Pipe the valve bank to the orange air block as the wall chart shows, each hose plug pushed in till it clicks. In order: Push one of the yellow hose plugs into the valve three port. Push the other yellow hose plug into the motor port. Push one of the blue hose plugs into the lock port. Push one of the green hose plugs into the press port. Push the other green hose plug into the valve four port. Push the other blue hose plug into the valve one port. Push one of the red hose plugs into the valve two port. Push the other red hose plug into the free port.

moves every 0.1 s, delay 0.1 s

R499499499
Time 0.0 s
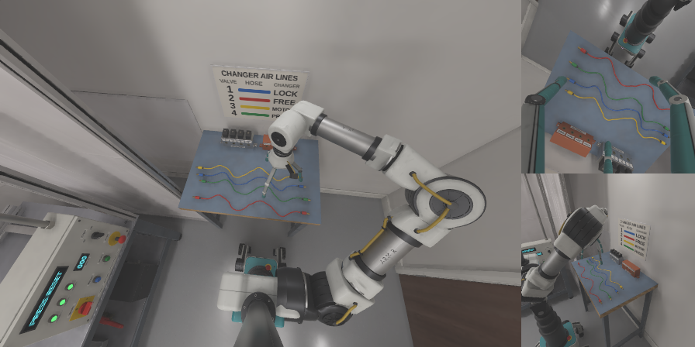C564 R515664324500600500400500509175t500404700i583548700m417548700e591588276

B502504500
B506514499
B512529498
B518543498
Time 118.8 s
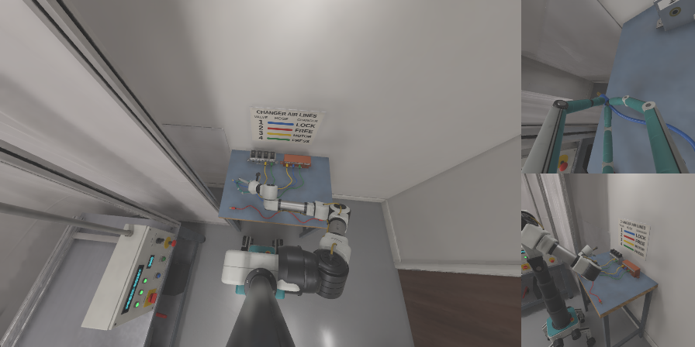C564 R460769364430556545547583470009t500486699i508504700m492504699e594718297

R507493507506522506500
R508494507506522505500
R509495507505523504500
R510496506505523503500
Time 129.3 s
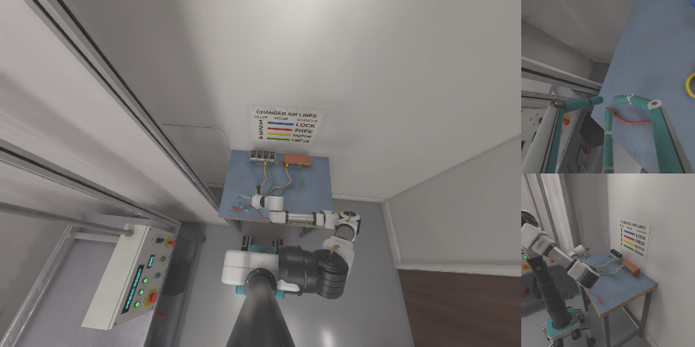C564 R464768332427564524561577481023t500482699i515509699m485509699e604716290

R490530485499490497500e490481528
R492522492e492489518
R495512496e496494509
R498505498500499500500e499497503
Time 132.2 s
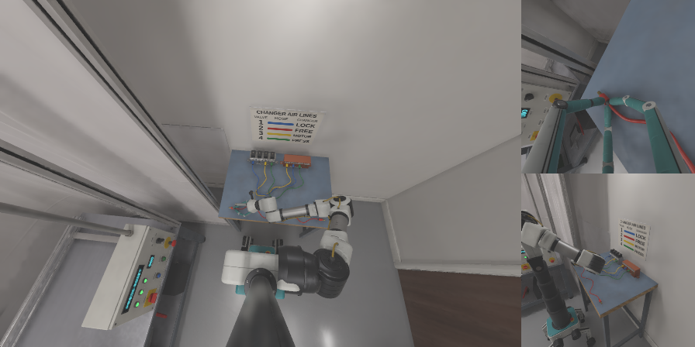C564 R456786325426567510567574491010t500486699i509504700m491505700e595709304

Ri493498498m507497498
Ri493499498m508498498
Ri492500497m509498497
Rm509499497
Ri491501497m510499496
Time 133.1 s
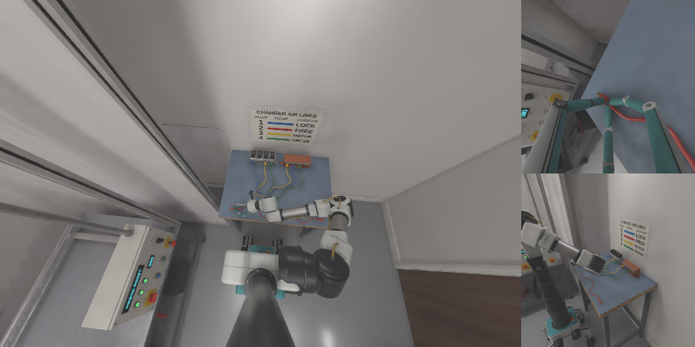C564 R457786325426567510567574491009t500486699i508505700m492506699e595709304

R499493499
R499486500
R499481501
R499475502
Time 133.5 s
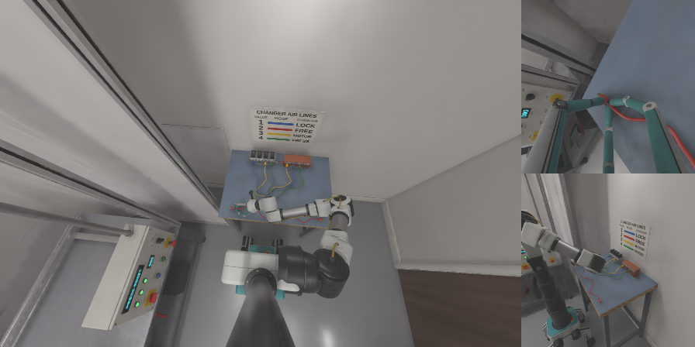C564 R457784325427567510567574491010t500486699i508506700m492506699e595708305

R499473503
R499475504
R499480503
R499487502
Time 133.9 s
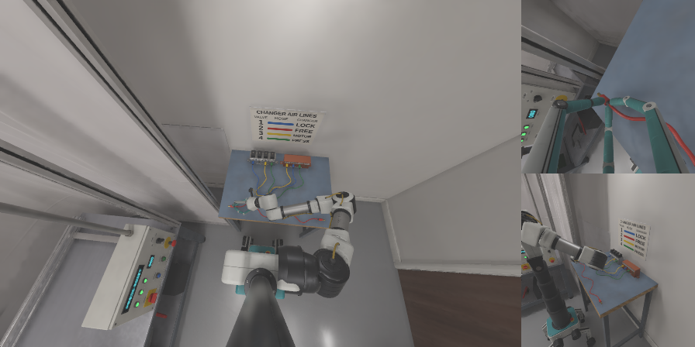C564 R457776326426567510567574491010t500486699i508506700m492506699e596703308

hold
hold
hold
hold
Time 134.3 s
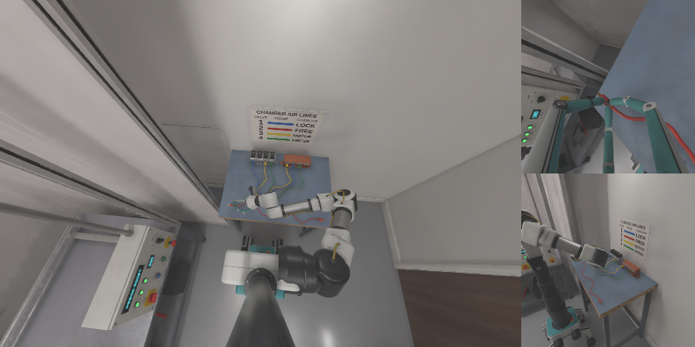C564 R457773327426567510567574491010t500486699i508506700m492506699e597700309

R500498501500502501500
R501496505501505503500
R504493511501511506500
R506491516502516509500
R509490519503520510500
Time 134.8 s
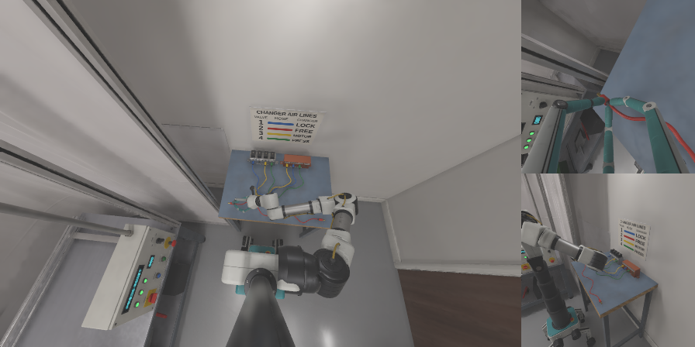C564 R457771329425564515563577487010t500486699i508506700m492506699e599703306

R510490521504521510500
R511490522504522509500
R511491522505523508500e499545444
R512492522505523508500e494543445
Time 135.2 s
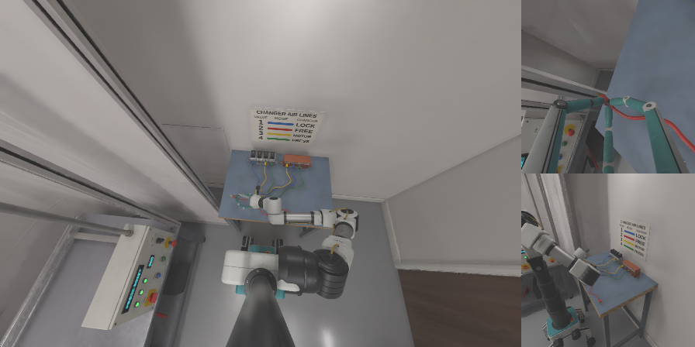C564 R461767338424555535550584476010t500486699i508506700m492506699e602717291

R513492522505523507500e489540448
R514493523505524505500
R515494523504524504500
R516495523503524503500
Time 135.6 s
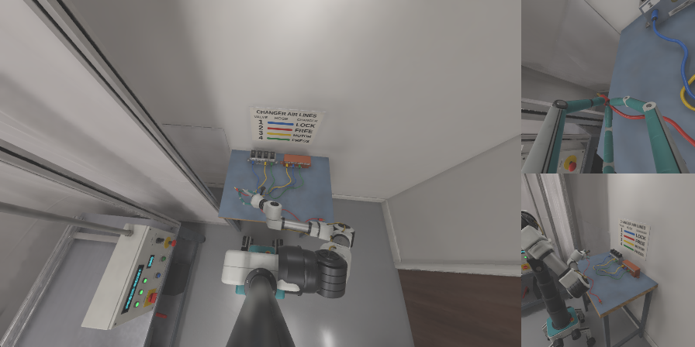C564 R466764348433548557536588469010t500486699i508506700m492506699e599730275

R517495523503524502500
R518496523502525501500
R518497524502525501500
R518498524501525500500
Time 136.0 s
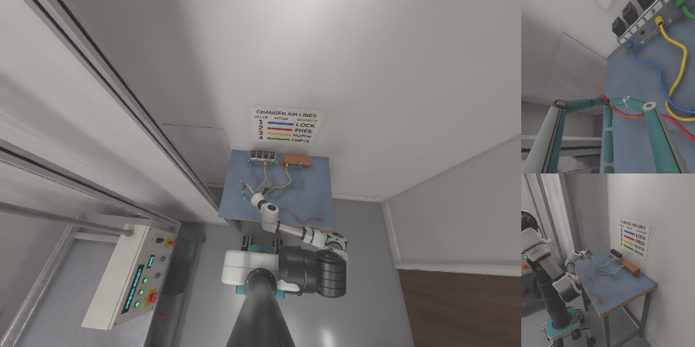C564 R473763357450545574525590463010t500486699i508506700m492506699e591738265

R519499524500524499500
R518499524498524499500e463515494
R518500525497524499500
R517502526494524499500
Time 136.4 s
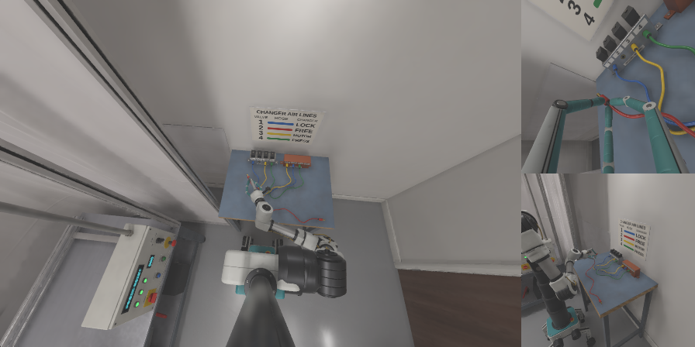C564 R481763366472545585514589457010t500486699i508506700m492506699e580744262

R516504527492523498500
R514508527489521498500
R512511528486518498500
R511517534485516499500
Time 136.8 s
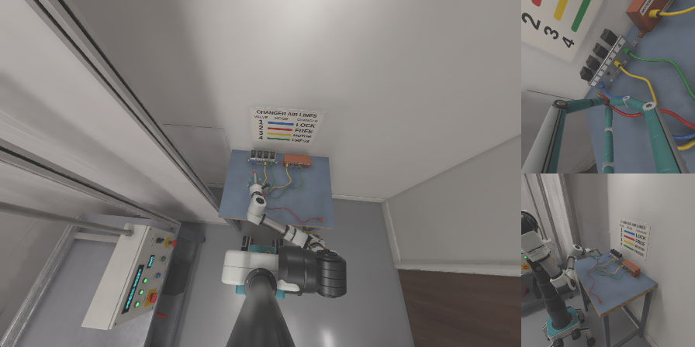C564 R489765375494554584503584446010t500486699i508506700m492506699e566747264

R510521540485513500500
R508524542488510500500
R506522539492506500500
R503516529496503500500
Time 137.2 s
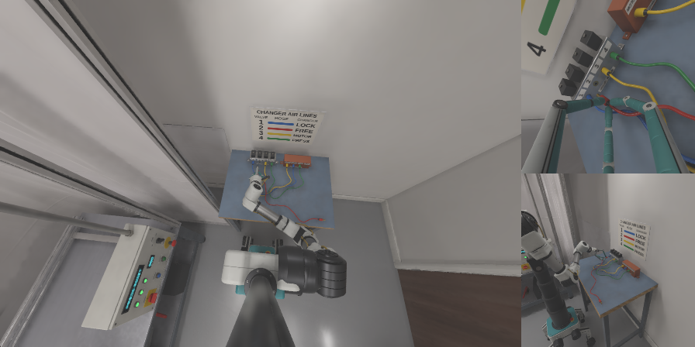C564 R493774387506566574494575434010t500486699i508506700m492506699e555745274

R502510519
R501505510
hold
hold
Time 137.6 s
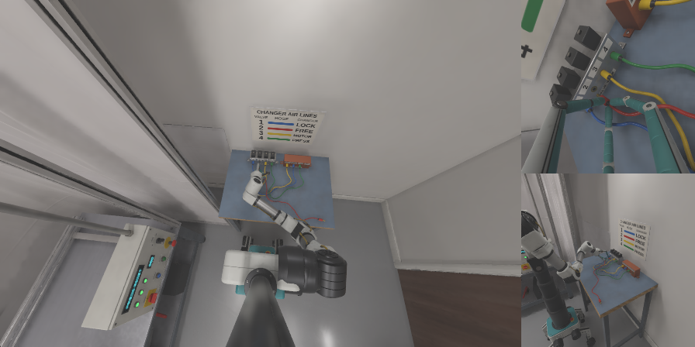C564 R495778394507568573493573432010t500486699i508506700m492506699e553743279

hold
hold
R498498501501505500500
R497498502502509500500
R496498504502511500500
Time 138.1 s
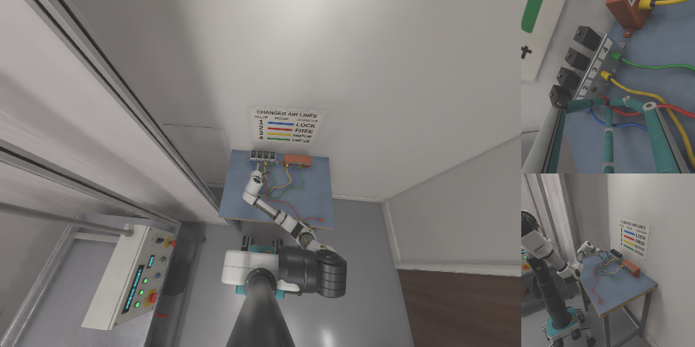C564 R495778395509568573491573433010t500486699i508506700m492506699e552743279

R496498505502510499500
R498498506
R499498505
R500499505501501500500
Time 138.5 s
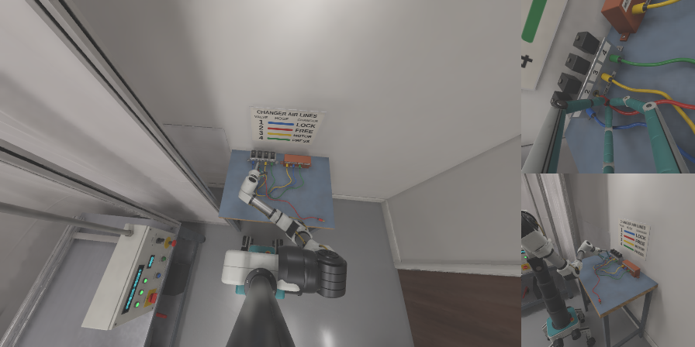C564 R495777396517566573485575435010t500486699i508506700m492506699e546742281

R500499504
R500499504
R499499503
R498500501503498496500
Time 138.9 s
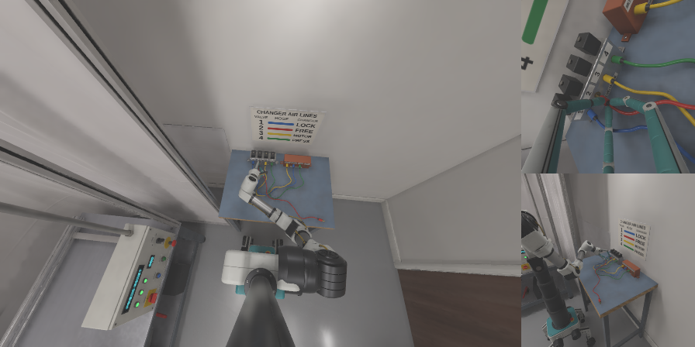C564 R495777398517566573485575436010t500486699i508506700m492506699e546742282

R498501499507495492500
R498502497511493488500
R498502496513491485500
R498502496514491484500
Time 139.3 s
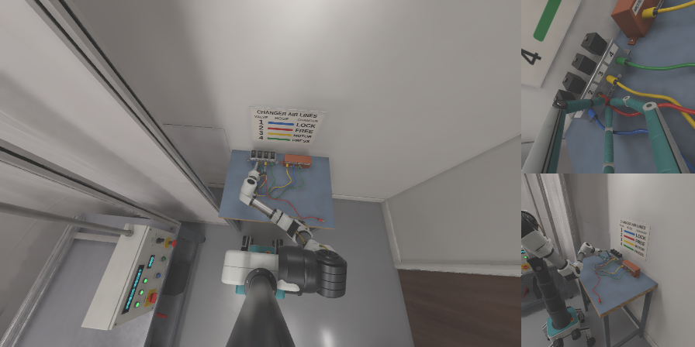C564 R495778399519558579495581441010t500486699i508506700m492506699e547742282

R497502497513491485500
R498502497510493489500
R498501498507494492500
hold
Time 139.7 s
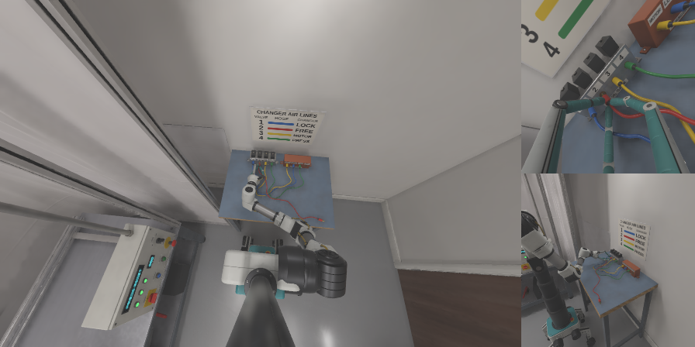C564 R494778398519544588513587453010t500486699i508506700m493506699e552742281

hold
hold
hold
R500499502
R500499504
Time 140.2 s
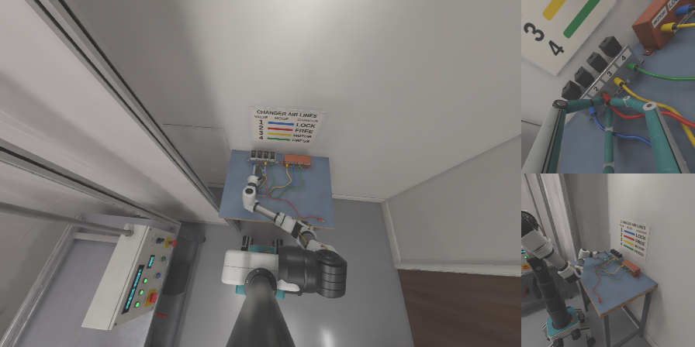C564 R494777398518542589517588456010t500486699i508506700m493506699e553742281

R500499506
R500498506
R500498507i499496500m500496501
R501498507i498492500m499493501
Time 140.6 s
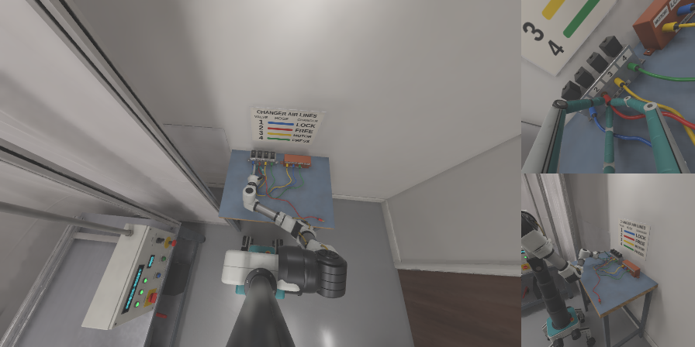C564 R494777400518542589517588455011t500486699i508508700m493508699e553742282

Ri497489499m500491501
Ri495489498m502491500
Ri492493497m505495498
Ri499503500m502503499
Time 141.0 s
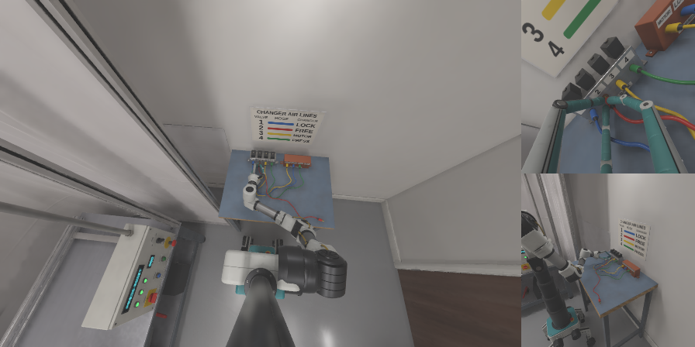C564 R495777401518542589517588455007t500486699i507498699m492499700e552742282

Ri502507501m500506500
Ri502507501m499506500
Ri503509501m499506500
Ri504512501m499507500
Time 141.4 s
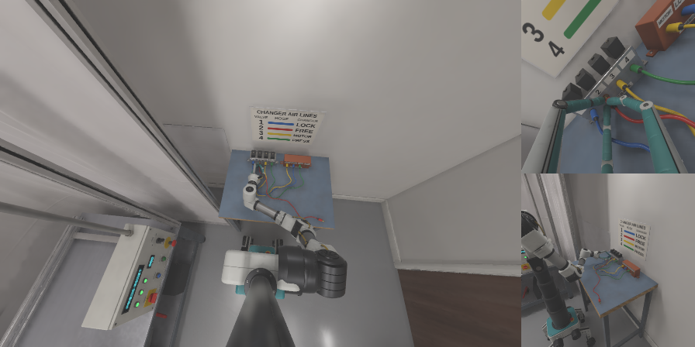C564 R495777401518541589517588456006t500486699i506500699m493502700e553742283

R499500499i504514501m499507500
Ri503511501
Ri499503500
R499499500i495492500m502501500
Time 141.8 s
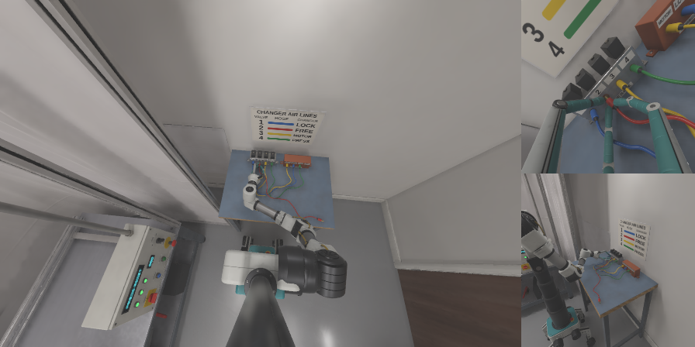C564 R495777401518541589517588456016t500486699i511514700m491507699e553742283

R498498500i494489500m503498501
R498497501m505495501
Rm506493500
hold
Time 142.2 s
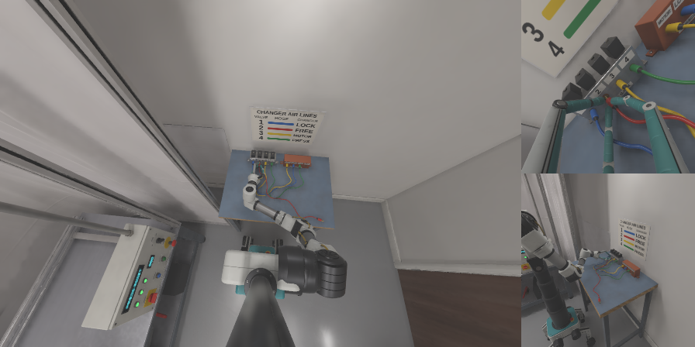C564 R494777401518542589517588455010t500486699i509505701m492506701e552742283

Rm498502499
hold
hold
hold
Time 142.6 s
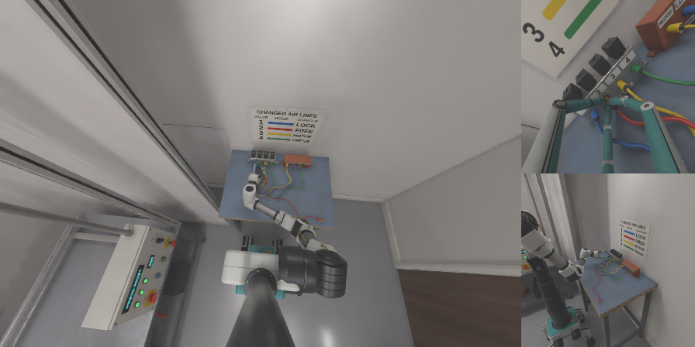C564 R494777402518542589517588456007t500486699i507503701m494503700e552742283

hold
R498498499
R498497500
hold
R499497501i498498500
R499497500i498497500
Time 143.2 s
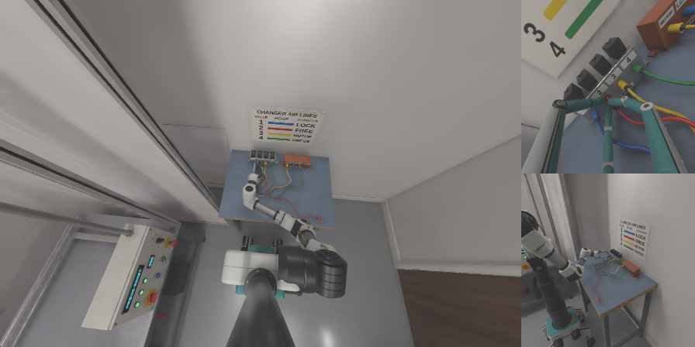C564 R494776402518542589517588456007t500486699i506503700m493504700e552741283

hold
hold
hold
hold
R499498500
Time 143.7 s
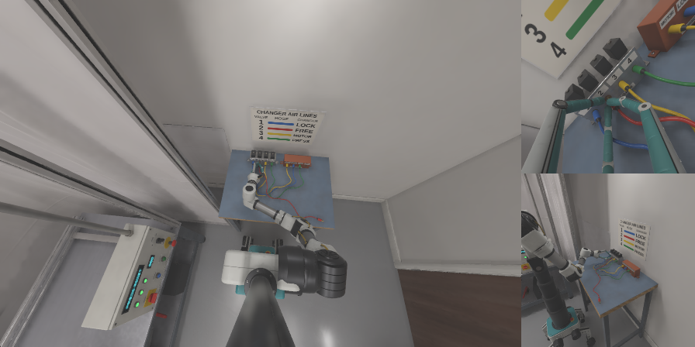C564 R494776402518542589517588456005t500486699i504501700m492504700e552741283

R498497500
R498497501
hold
R499498500
hold
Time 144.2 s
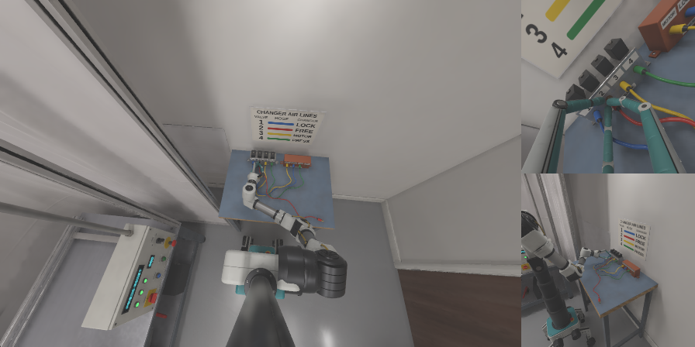C564 R494775402518542589517588456005t500486699i504501700m492504700e552741283

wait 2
R500499497503500502500t500501500i507506499m496502500
R501499494505500504500t500497500i511508499m493504500
R502501491507499507500
R503502490508499508500
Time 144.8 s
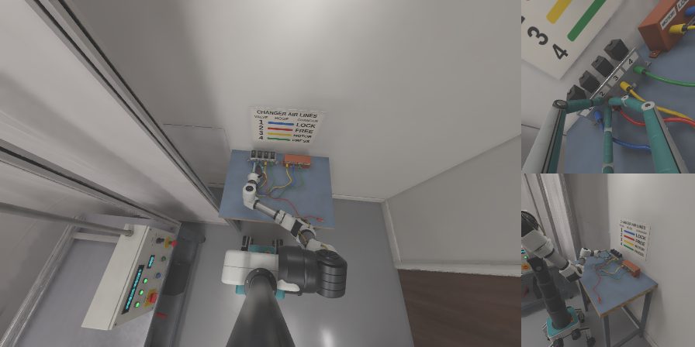C564 R494775402518540590515589458013t500486699i510505699m489506700e553742282

R504505491508499508500m498501500
R503507492507499507500
R502509494506499505500m499501500
R500509496504499504500
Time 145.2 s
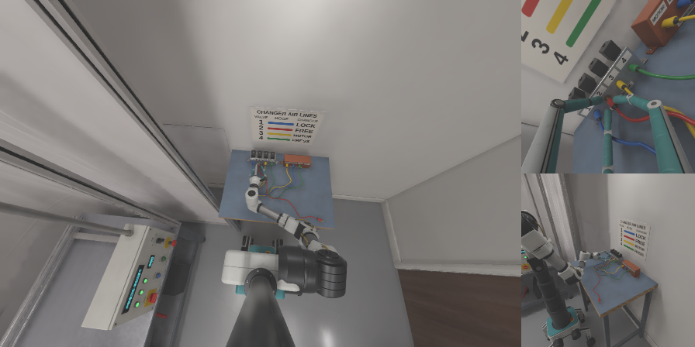C564 R495776399513533593507594466021t500483699i515508699m485508699e557743279

R500508498
R499506499501500501500m499502500
R499505499
R499503499
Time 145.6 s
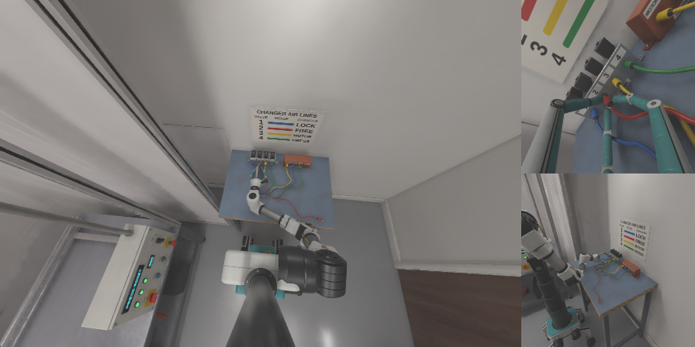C564 R495779399512530595504595469021t500483699i515507699m485507699e558743278

R499502499i500502500m499503500
hold
Ri500503501m499504501
Rm499505501
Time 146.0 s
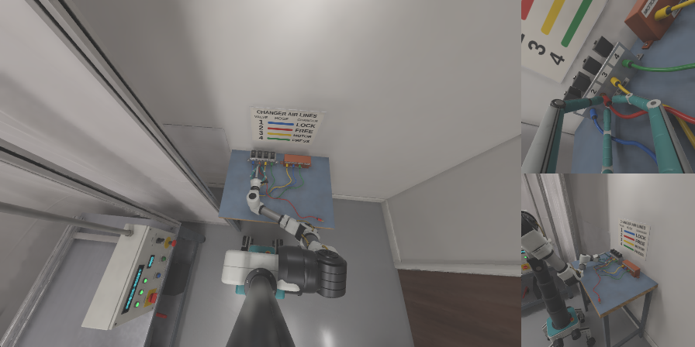C564 R495779399512530595504595469021t500483699i515507700m485508699e558743278

Ri500504500
Rm500505501
Ri500504500
hold
R498502498
hold
Rm500504500
hold
